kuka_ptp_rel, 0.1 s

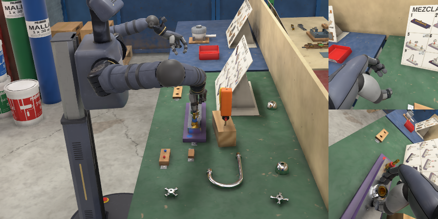R joints 111 41 -123 117 112 -31 -25, 426 -59 65, 0 0 -100, 10 100 0, 48, tips 15 15 124, 24 78 125, 7 78 125, -10 40 66, -22 39 60. L joints 107 114 -93 123 87 -58 49, 403 459 173, 24 -44 -87, -88 -48 0, 38, tips 15 -21 124, 23 -74 125, 6 -73 126, -10 -41 66, -21 -39 60. Torso joints 656. Base. Camera 281 -1641 838, 1 90 -43, 100 -3 -6

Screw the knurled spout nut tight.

R: PTP_REL {A1 -3.32, A2 -1.35, A3 4.22, A4 -3.72, A5 4.10, A6 -7.02, A7 -10.98}
R: GRIP(47.9)
L: PTP_REL {A1 0.02, A2 0.17, A3 -0.07, A4 -0.16, A5 0.22, A6 0.09, A7 -0.36}
